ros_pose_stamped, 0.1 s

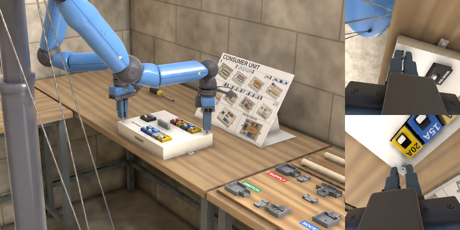R 572 -25 80, 0 0 -100, 10 99 0, 16. L 257 127 82, 0 0 -100, 81 59 0, 8. Base. Camera 233 -1941 850, 10 93 -35, 99 -11 0
right_pose: {position: {x: 0.5725, y: -0.0248, z: 0.0801}, orientation: {x: 0.051, y: 0.999, z: -0.002, w: 0.000}}
right_gripper: {position: 0.0159}
left_pose: {position: {x: 0.2572, y: 0.1267, z: 0.0815}, orientation: {x: 0.454, y: 0.891, z: 0.000, w: 0.003}}
left_gripper: {position: 0.0077}
base: {forward: 0.0000, left: 0.0000, turn_left: 0.000}

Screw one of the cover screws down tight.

right_pose: {position: {x: 0.5726, y: -0.0247, z: 0.0801}, orientation: {x: 0.051, y: 0.999, z: -0.002, w: 0.000}}
left_pose: {position: {x: 0.2574, y: 0.1267, z: 0.0783}, orientation: {x: 0.454, y: 0.891, z: 0.000, w: 0.002}}
left_gripper: {position: 0.0000}
base: {forward: 0.0000, left: 0.0001, turn_left: 0.000}
